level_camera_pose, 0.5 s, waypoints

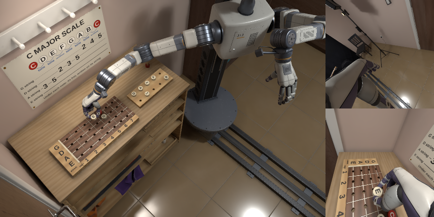R -340 1267 695, 8 92 -39, -98 0 -21, 12, tips 15 28 124, 15 66 125, 7 45 63, -10 43 56, -22 41 51. L 476 969 657, 0 100 0, -30 0 95, 96, tips 15 12 123, 21 -106 124, 4 -106 125, -13 -107 122, -28 -104 102. Base. Camera 1400, 1 86 51, 100 -1 0
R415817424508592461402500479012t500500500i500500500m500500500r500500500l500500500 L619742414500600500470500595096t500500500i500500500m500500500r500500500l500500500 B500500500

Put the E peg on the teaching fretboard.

R402824412507592461401501484000t501511497i501489497m500499500
